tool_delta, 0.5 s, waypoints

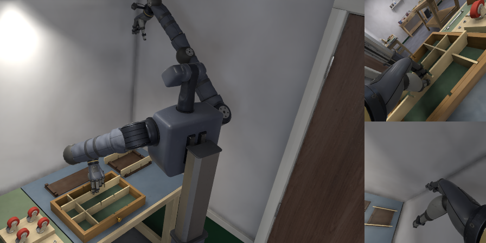R -174 486 1770, 0 100 0, -58 0 82, 96, tips 15 -12 123, 21 106 124, 4 106 125, -13 107 122, -28 104 102. L -326 1231 1348, 5 99 -14, -47 15 87, 0, tips 17 -42 124, 21 -61 127, 4 -54 124, -9 -33 67, -20 -33 62. Base. Camera 1301, 6 49 87, 99 -12 0

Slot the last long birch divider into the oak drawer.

R500500500t500500500 L503498499500500500499t499483493i500507498m500510494r500500500l501500500
